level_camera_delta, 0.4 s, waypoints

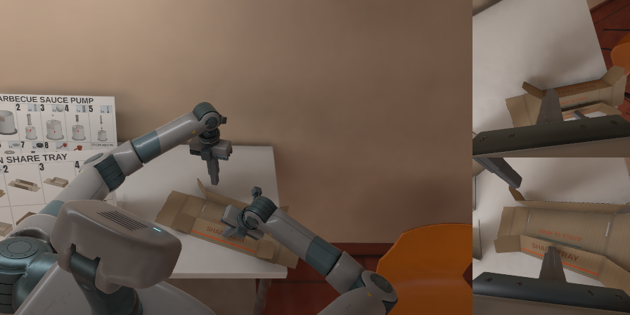R 28 1136 711, -33 89 30, 88 41 -23, 0. L -16 1072 875, 12 98 -14, 94 -16 -32, 0. Camera 1165, 4 74 68, 100 -5 0

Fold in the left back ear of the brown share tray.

R501508499498500499500 L463562528509501510500
